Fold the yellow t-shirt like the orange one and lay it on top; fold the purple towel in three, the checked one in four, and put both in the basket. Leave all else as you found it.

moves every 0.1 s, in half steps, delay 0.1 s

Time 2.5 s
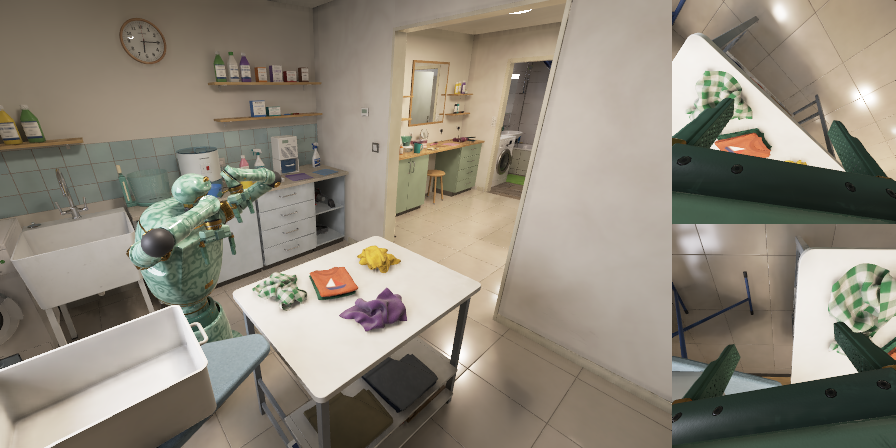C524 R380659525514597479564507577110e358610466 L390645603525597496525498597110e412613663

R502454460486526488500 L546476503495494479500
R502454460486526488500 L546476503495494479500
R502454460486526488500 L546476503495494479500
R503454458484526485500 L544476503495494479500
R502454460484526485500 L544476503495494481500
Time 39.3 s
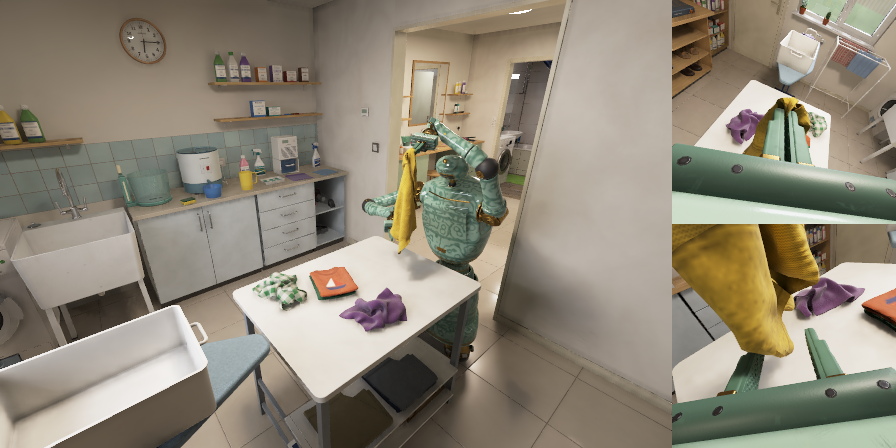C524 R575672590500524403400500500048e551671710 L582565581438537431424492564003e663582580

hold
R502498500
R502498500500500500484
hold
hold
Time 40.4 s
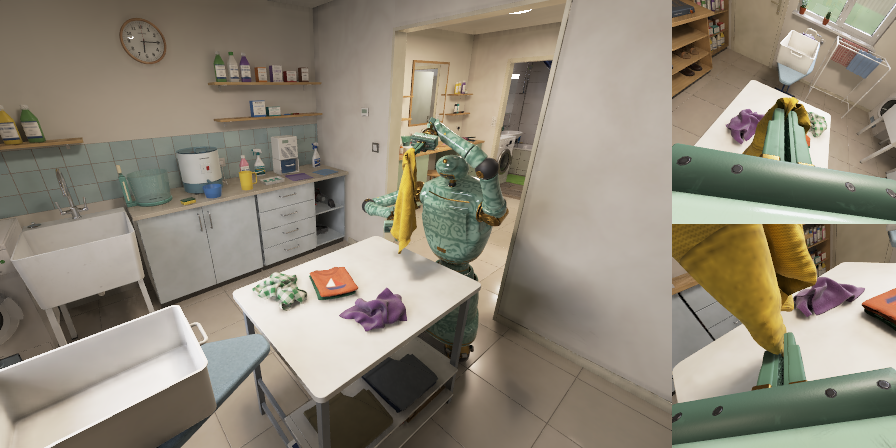C524 R575672590500524403400500500003e551671710 L582565581438537431424492564003e663582580

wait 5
R502498502
hold
hold
hold
R497486518507498505500 L515496496493508491500
R494472536516496513500 L528494492489516482500
R493464543520496515500 L538492488487520478500
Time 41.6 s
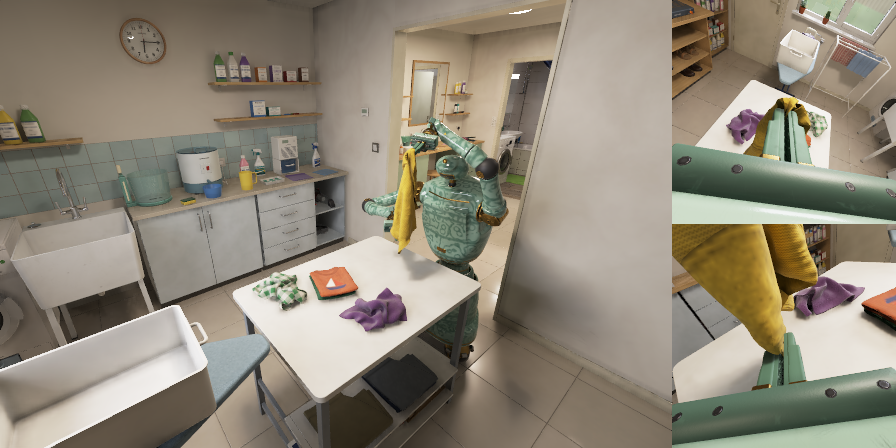C524 R575671591500526403400499499003e550669711 L583566581437538432425495566003e664582579

R493466543522496514500 L540494488487520478500
R491464547522494514500 L539498486487520478500
R491462547520494513500 L537502486487520478500
R488460549520494515500 L539504486485520477500
R488460549520496515500 L541506486485520477500
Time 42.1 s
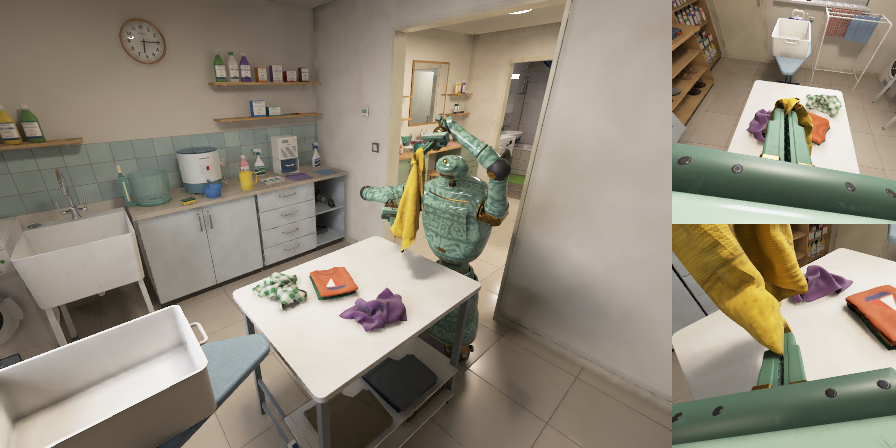C524 R573662603500543410401487493003e548651719 L592565578433543439439517578003e673582572

R490458549520496513500 L541508484488520476500
R490456549522494514500e510444526 L541512484488520476500
R488456549522494514500 L539516484487520478500
R488454549520496515500 L539520484487520478500
R488452549520496515500 L539522484485520477500
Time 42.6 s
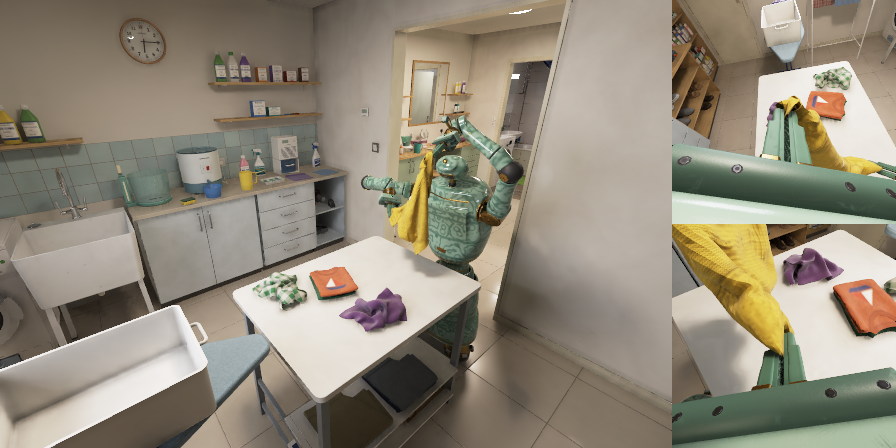C524 R570652616498559419404476485003e550637727 L602568573432549446460537584003e683583565

R491452547522496516500 L541526484485520477500
R491452545522496514500 L539532486487520478500e527520470
R491450545520494513500 L536536487488520476500e519526467
R491450543520494513500 L534538489488520476500
R493450541520496515500 L534538491487520478500
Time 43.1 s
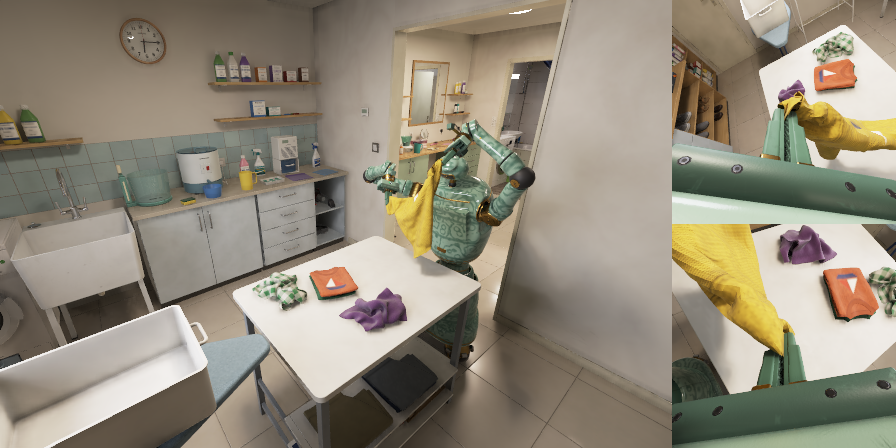C524 R567639628492572431409467476003e554626731 L612576569433556452485554583003e691588557

R496452540522496516500 L533540493487520478500
R498452538522496516500 L533542495487520478500e520522477
R499454534520496515500 L529544498487520478500e512524478
R499456532520496515500 L526544500488520476500e513522480
R503456533522496514500 L526546502488520476500
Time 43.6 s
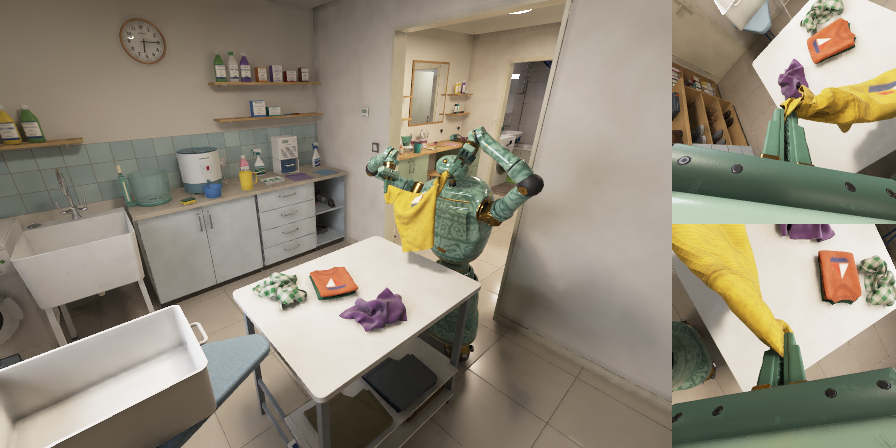C524 R566627639485582445415461465003e558615730 L620587568437564456512564576003e697594551

R505458531522496514500 L526544504487522478500
R506460529520496515500 L525544506485522477500
R506464527520494515500 L521544505485520477500
R506464525520494515500e520464487 L521542507488520476500
R508466524520496515500e517468480 L521540509488520476500
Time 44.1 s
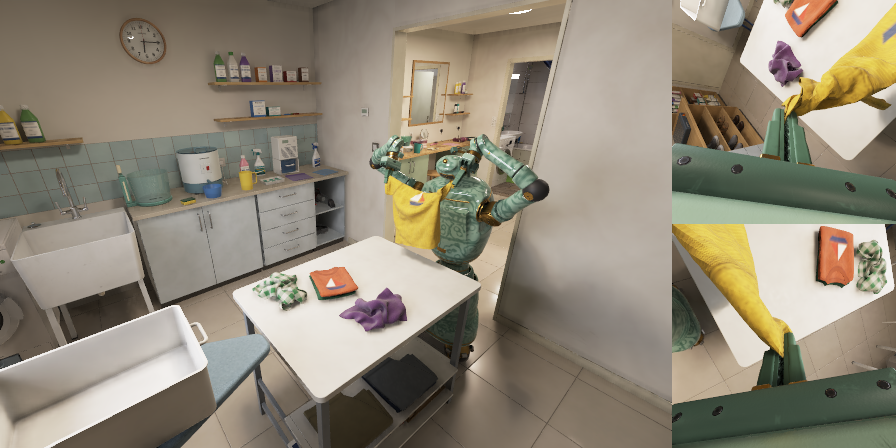C524 R566616646476588460422458454003e564604728 L626599569442571459539568563003e701598548

R511470522520496515500e519468483 L519540511487520478500
R511474522520496513500e524466490 L517536511487518480500
R506482515513498508500 L513522508492512487500
L506508503
hold
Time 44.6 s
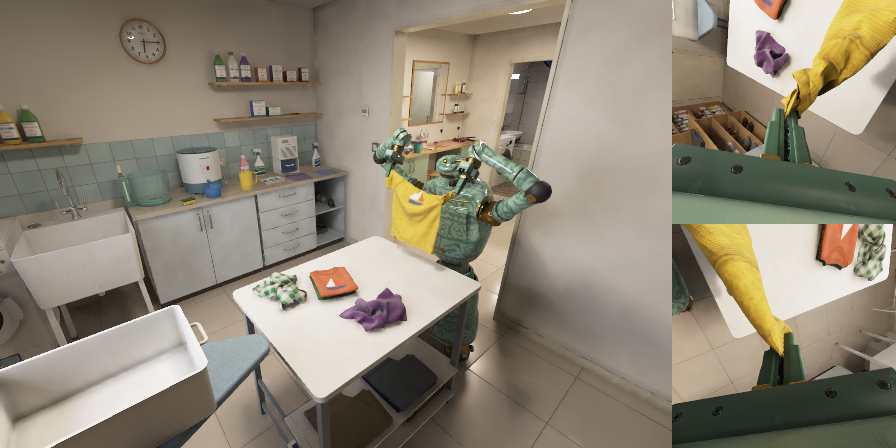C524 R568609652467591474428458445003e569596725 L631609571449576460560565548003e703599547

hold
hold
hold
hold
hold
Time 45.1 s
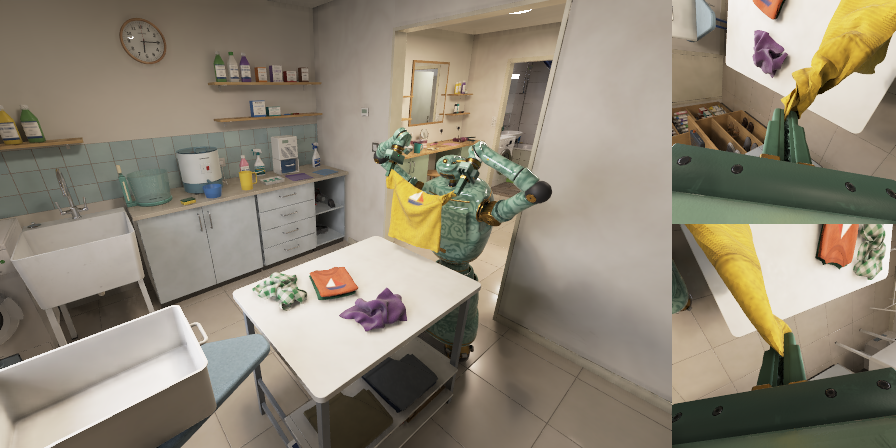C524 R568609652467591474428458445003e569596725 L631609571449576460560564548003e703599547

hold
hold
hold
hold
hold
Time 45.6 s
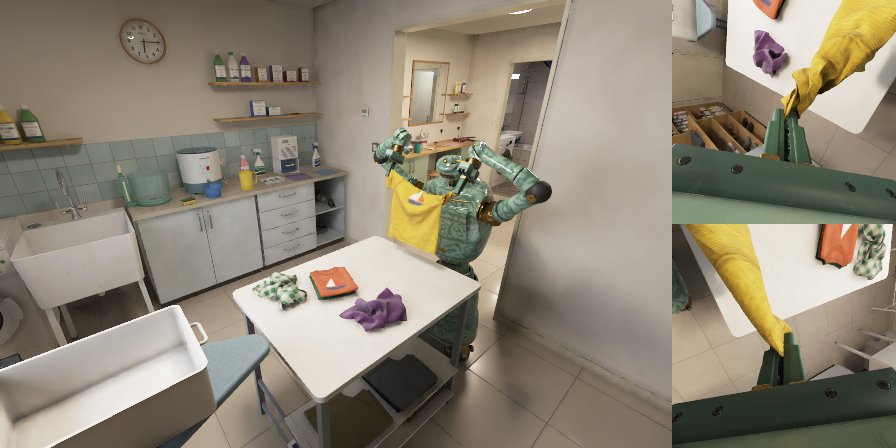C524 R568609652467591474428458445003e569596725 L631609571449576460560564548003e703599547

hold
hold
hold
hold
hold
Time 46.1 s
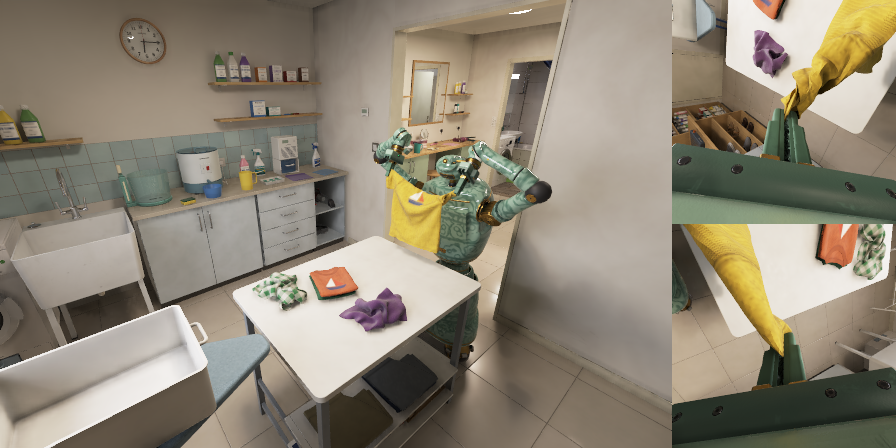C524 R568609652467591474428458445003e569596725 L631609571449576460560564548003e703599547

hold
hold
hold
hold
hold
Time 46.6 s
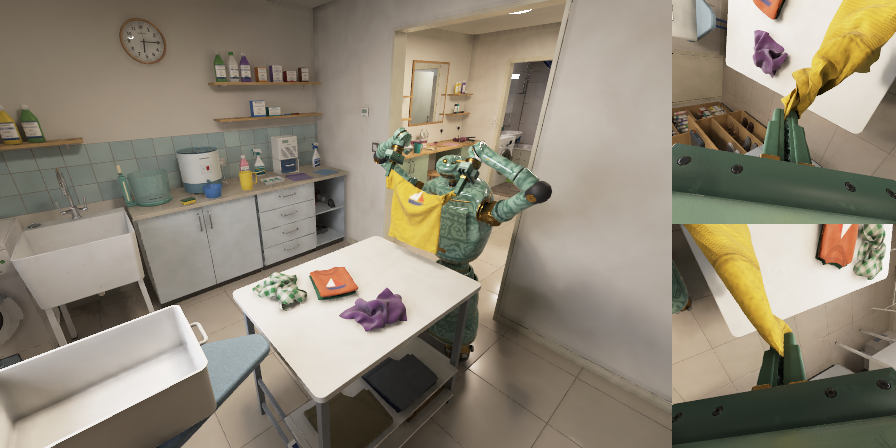C524 R568609652467591474428458445003e569596725 L631609571449576460560564548003e703599547

hold
hold
hold
hold
hold
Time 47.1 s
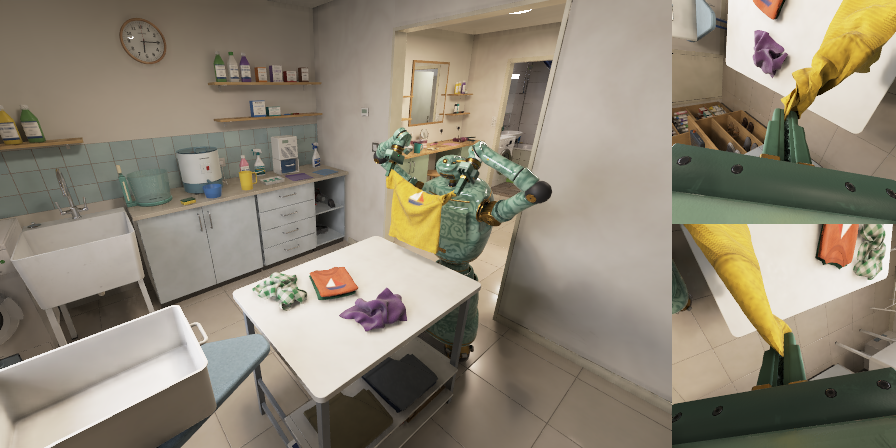C524 R568609652467591474428458445003e569596725 L631609571449576460560564548003e703599547

R516508517502498498500 L518508515505502493500
R529516535505498495500 L536516528510502487500
R536518544505500495500 L543518535510500485500
R536518544505500493500 L543518533511500483500
R536520542505500493500 L543520533513500484500
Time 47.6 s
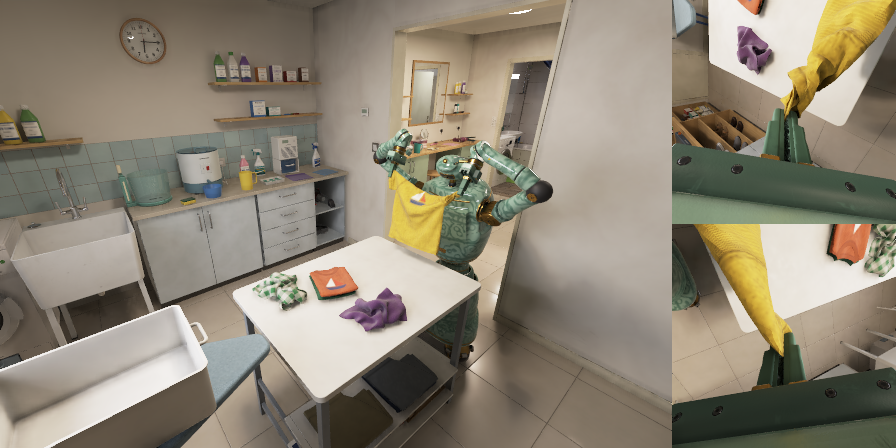C524 R574613658469592476428461443003e569598729 L637612576456583465565556551003e704599547

R534522542505500493500 L543524533513500484500
R533534537507500491500 L540536531513500484500
R531550533508500489500 L536550530513500484500
R530560531510498489500 L532560527513500484500
R528560529507498491500 L530560525513500484500
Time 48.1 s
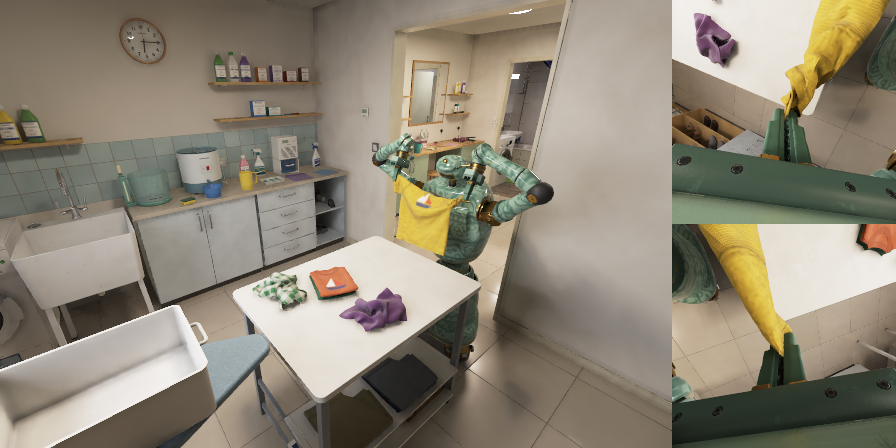C524 R582622668476595481425469442003e568602735 L648622584468591474572541556003e704600546

R519560519507500491500 L520560517512500486500
R509560507506500491500 L509562507510500489500
R502562500505500493500 L500564500510500489500
R500562500505500493500 L500562500508500489500
R502562500505500493500 L502562500507500491500
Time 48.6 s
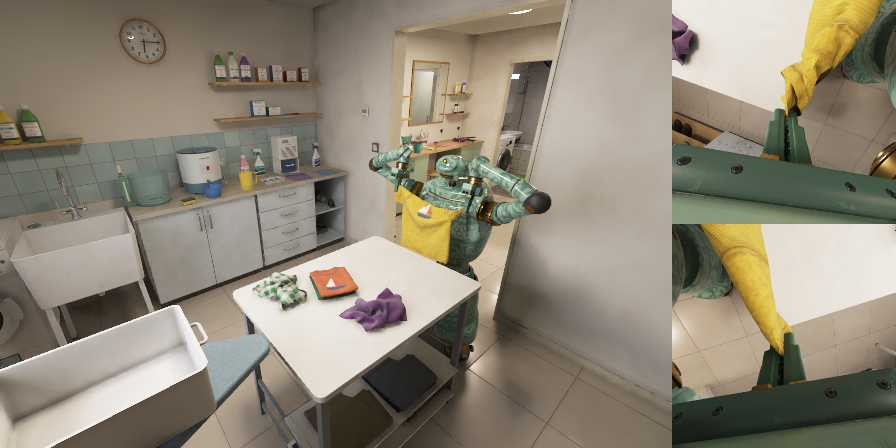C524 R585637671482597486423477440003e563611737 L651637587478596482575529559003e701608540

R498562498505500495500 L500562500507500491500
R491562493 L491562493
R480562485 L480562485503500496500
R475562482 L475562480502500498500
R475562480 L475562480502500498500
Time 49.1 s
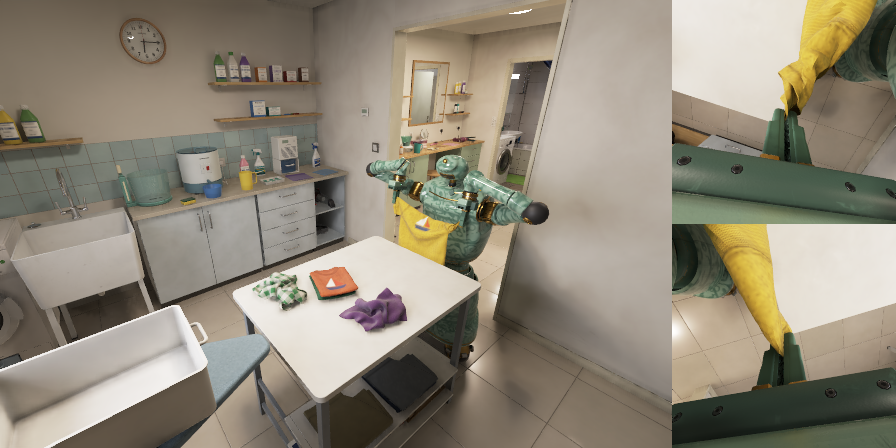C524 R582655669486598489423482439003e559619737 L648655585485598487577520561003e698618536

R475562480 L477562480502502498500
R475562480 L475560480502502498500
R469554477 L470554475500500500500
R462546472 L462546470
R458540469498500502500 L461542467498500502500
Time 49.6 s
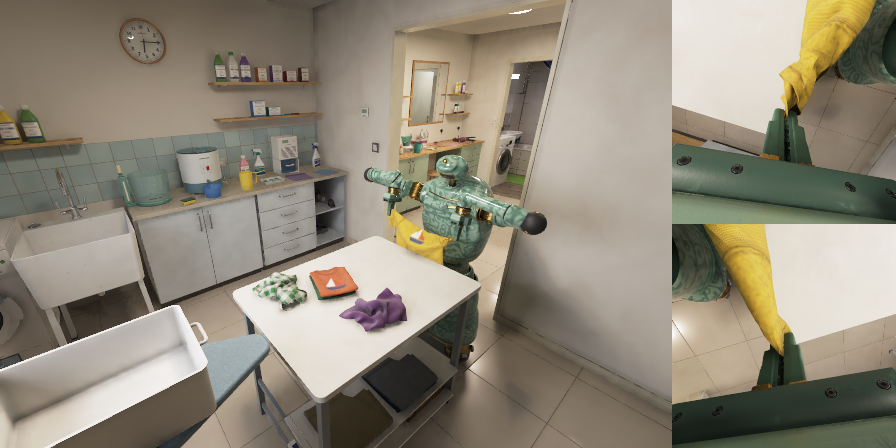C524 R576670664486598489423482439003e555627735 L642670580486598489578517561003e696627533

R459540467 L459540467
R459540467 L459540467498500502500
R459542467499500504500 L459540467497500504500
R458542469 L459540467
R458540469497500504500e493510481 L461540467
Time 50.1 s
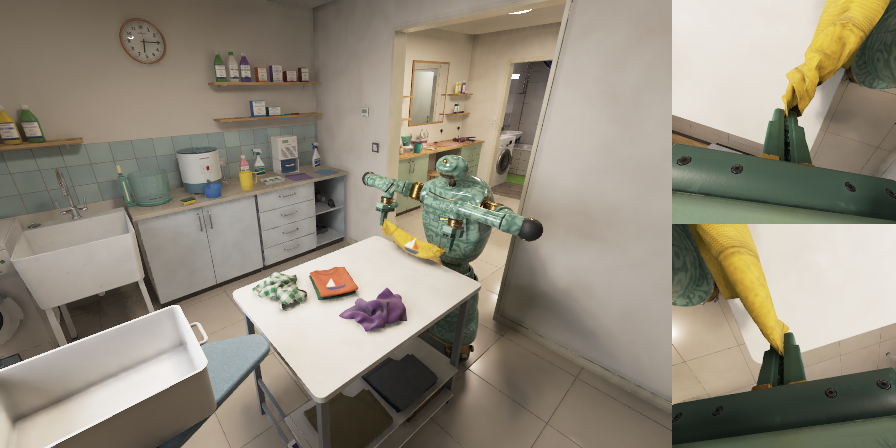C524 R564682655485598488423481439003e552632730 L630682570485598488577519560003e694634531

R459540467 L459540467498500502500
R459538467 L459540467
R453530464497500504500 L453532462497500504500
R448522459495500507500 L448522457495500507500
R444518455495500507500 L446518457495500507500
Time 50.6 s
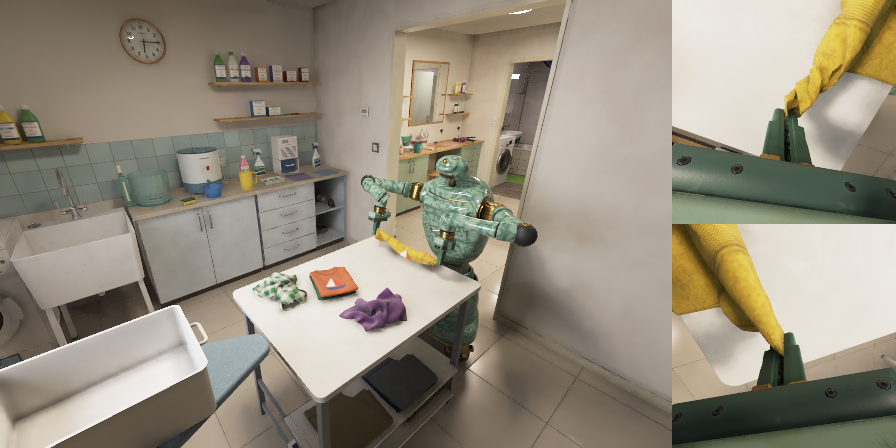C524 R552692646483598487423478440003e550636725 L618692561483598487577521560003e689639531

R444518455495500507500 L444518457495500507500
R442518456495498507500 L444518457495500507500
R444518457495498507500 L444518457495500507500
R444516457495500505500 L444518457495500505500
R444516455493500507500 L444518455495500505500
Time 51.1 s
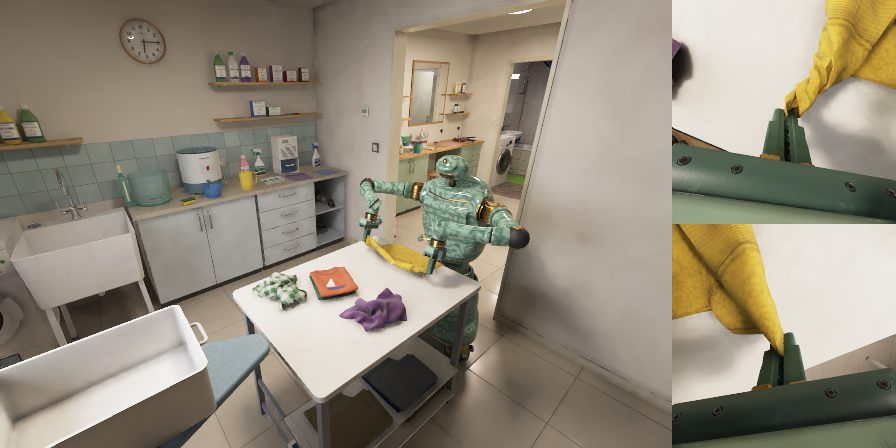C524 R538698634478596483425472440003e548639716 L604697550478596483576528559003e683642532

R446512457493500507500 L448514457495500507500
R450508460495500507500 L451510462494500509500
R451504462495500507500 L451506462493500509500
R451506462493500509500 L451508462493500507500
R452506460493500509500 L451508462495500507500
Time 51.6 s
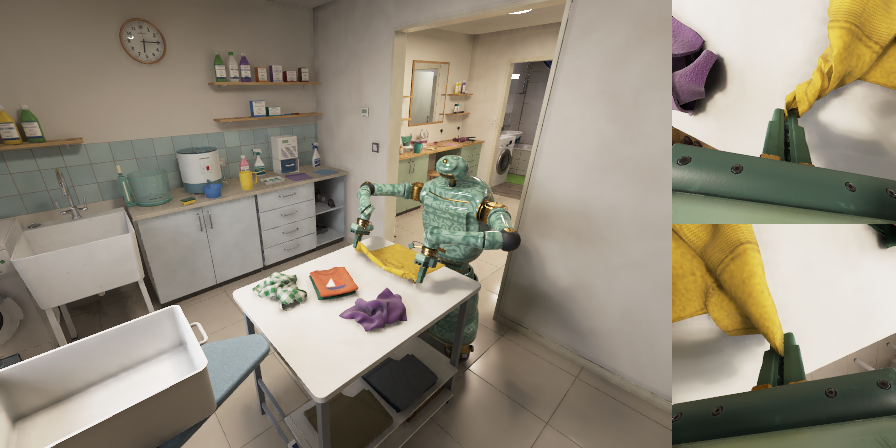C524 R524701623473594479426466442003e547643707 L590701539473594478574535558003e675646533

R452506460495500507500 L451506464495500507500
R451506462495500507500 L451506462495500507500
R455506465493500507500 L455506465495500507500
R473502478495500505500 L471502479
R491498493 L491500493497500504500
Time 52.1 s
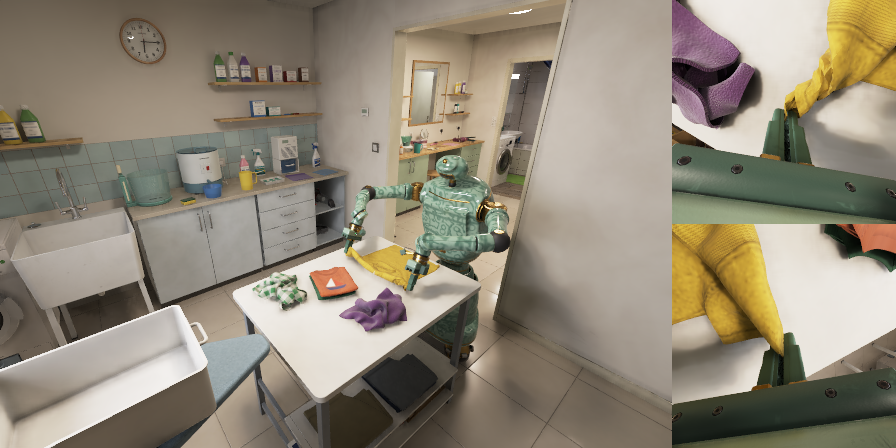C524 R511704614468591474428459444003e547646698 L578704529468591474572541557003e667648536

R500496500
hold
L500498502
hold
hold
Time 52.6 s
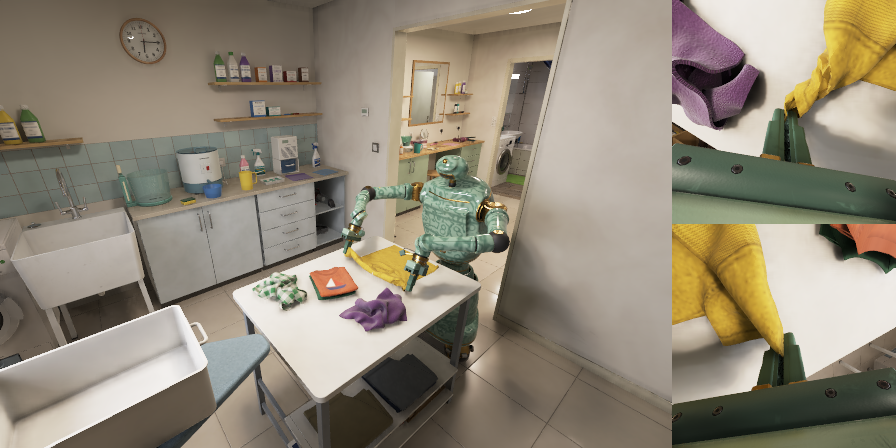C524 R511704613467591474429458444003e547646697 L577704528467591474571542556003e666649536

R502500498500500500511 L500500502500500500511
R503502496500500500524 L499500504500500500524
R505504497 L497502504
R504504499500500502513 L497502504500500500513
R505506497 L499502506
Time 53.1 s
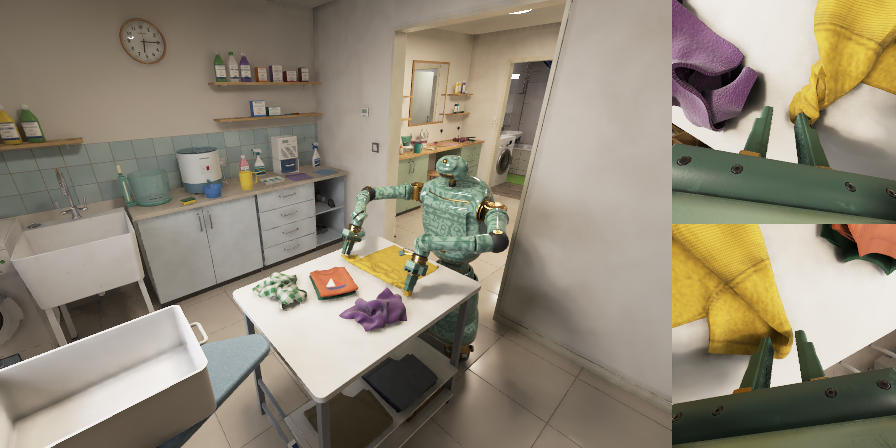C524 R511704612467591474428458444027e547647696 L577704529467591474571542556027e666649537

R502502498500500500505 L501498504500500500505
R496484512 L509484493
R490464525500500500505 L519466483500500502505
R487452530 L528458478
R487454528 L525460480500500500500
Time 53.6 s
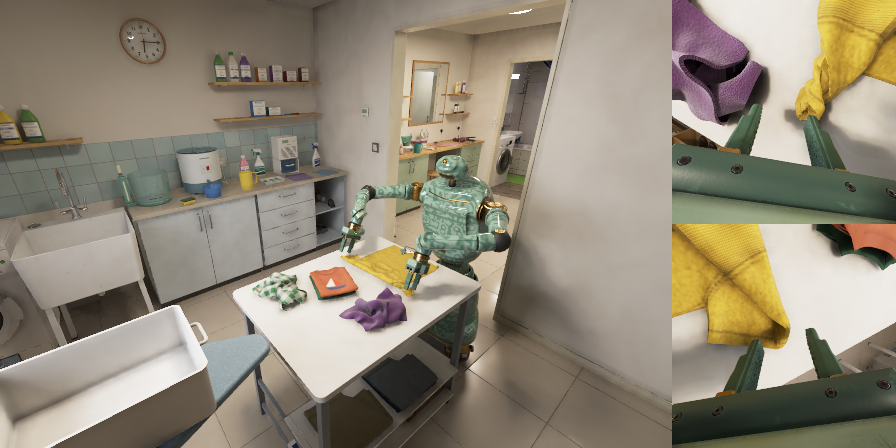C524 R510701615466591474429458444050e547645698 L579700527466590474571543556050e667648536

R491472519 L516476488
hold
L502498500
R500498500
hold
hold
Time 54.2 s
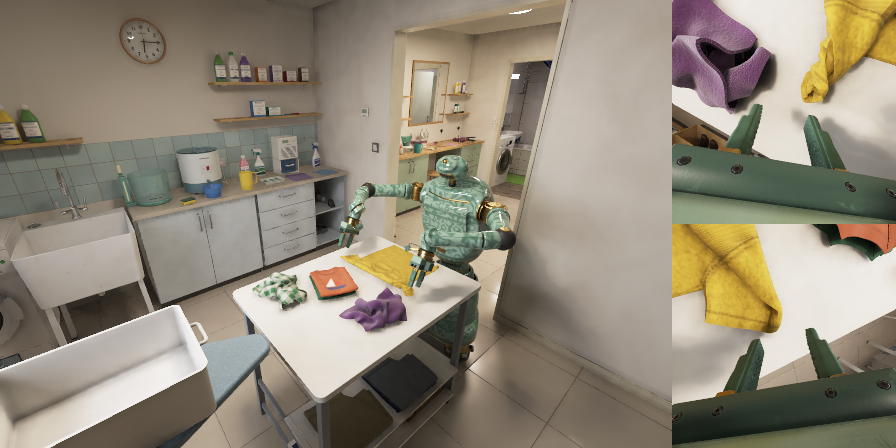C524 R508696618466591474429458444050e547642702 L581696525467591474571542556050e671645535

R521486497505500493500 L502486527505500493500
R541472494511500483500 L502474553512500486500
R552464494513500482500 L504466567515500482500
R552468494515500482500 L504466565515500480500
R552468492515500480500 L504466565515500480500
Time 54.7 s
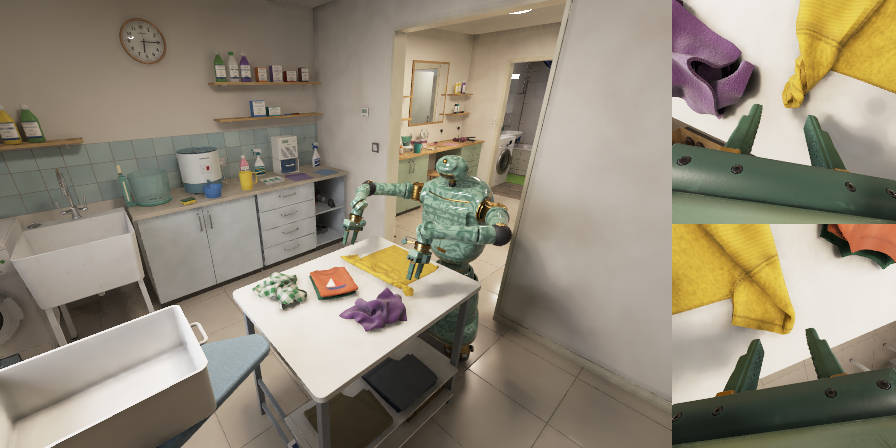C524 R516691617476595481425469441050e547638698 L582691535476595481575530559050e667641536

R552466492515500480500 L502466567515500480500
R557464483515500480500 L492466576515500480500
R563466473515500482500 L481464582515500482500
R566464468515500482500 L475464585515500482500
R561466471515500482500 L475468579515500482500
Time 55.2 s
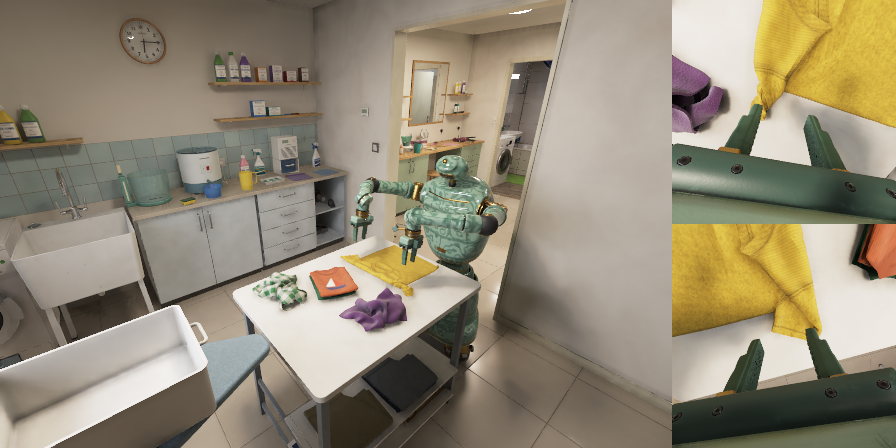C524 R531682612493600495422491438050e551631687 L579682554493600494578509562050e655633544

R539478482 L484478552510500489500
R515490492503500496500 L495492521
hold
hold
hold
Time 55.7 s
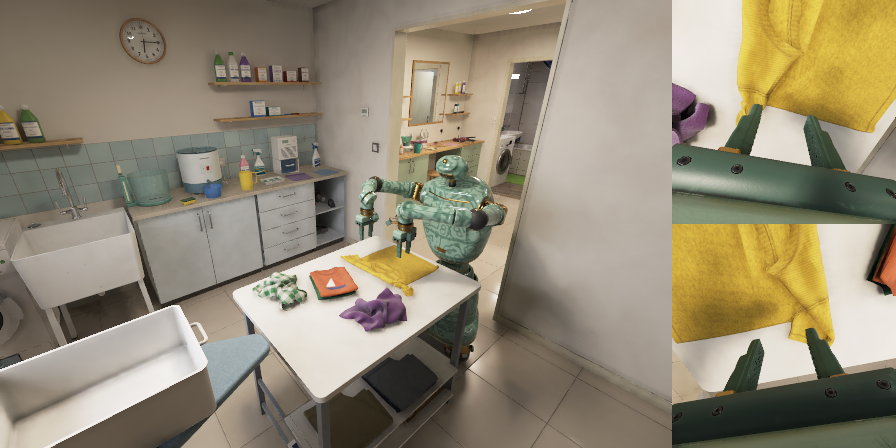C524 R538679609500600500422500438050e554627679 L577679563500600500578500562050e647630551

hold
R497516493500490500497 L496514497500510500497
R494532487500478500496 L493530495500520500496
R493540483500472500500 L489540494500526500500
R493536483500470500497 L489538494500526500500
R495536483500470500500 L491536494500526500500
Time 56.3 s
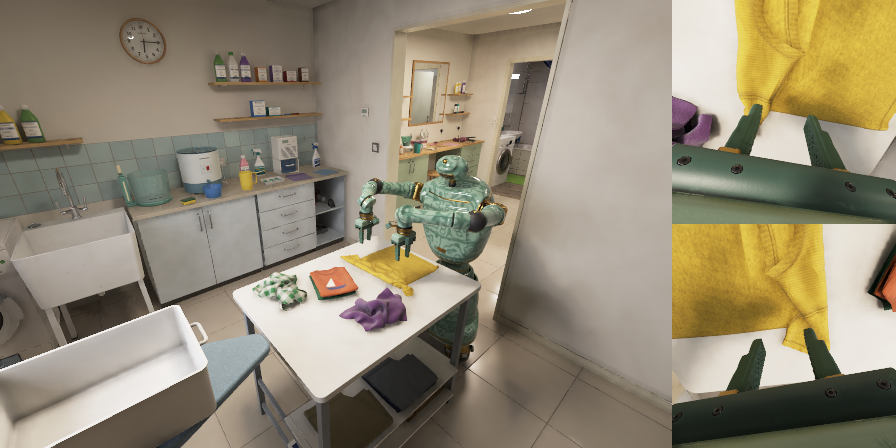C524 R536684606500600500430500429046e554630677 L575684562500600500585500552050e646632551

R493536483500472500500 L491538494500524500500
R493538483500472500500 L489538494500524500495
R493538483500470502495 L490538496500524500492
R493538483500470502500 L491536494500526500500
R492536485500474500500 L493536495500524500500
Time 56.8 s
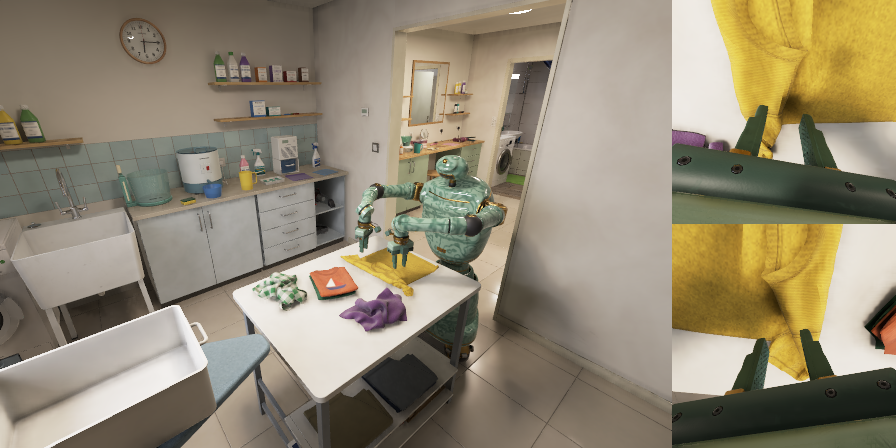C524 R534694602500600500451500413038e556636671 L572694560500600500595500532038e643638552

R496534489500484500500 L494534497500514502500
R499532496 L498532500
R502530500 L502530502
R502528502 L500530502
R502530502 L500530500
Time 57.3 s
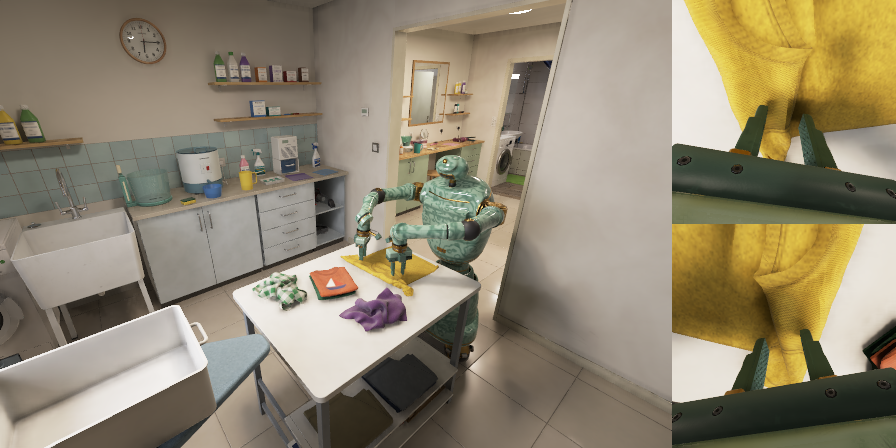C524 R533704599500600500463500407038e557641667 L571704560500600500598500521038e642643553

R500528500 L500528500
R500518500 L502518500
hold
hold
hold
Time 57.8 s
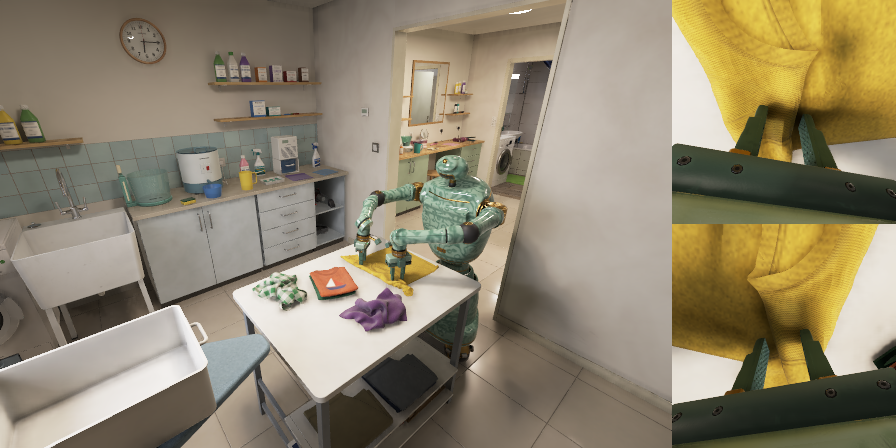C524 R533709599500600500463500407038e557644667 L571710560500600500598500521038e642646553

hold
R502498500500500500493 L500498500500500500493
hold
hold
hold
R500498502500500500492 L502498500500500500492
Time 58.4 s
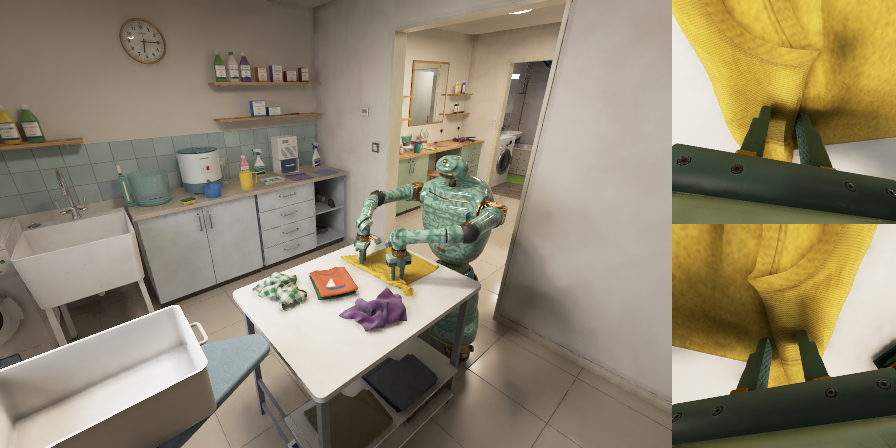C524 R533709599500600500463500407031e557644667 L571709560500600500598500521031e642646553

hold
hold
R502498500
R502498500500500500493 L502498502498500500492
hold
hold
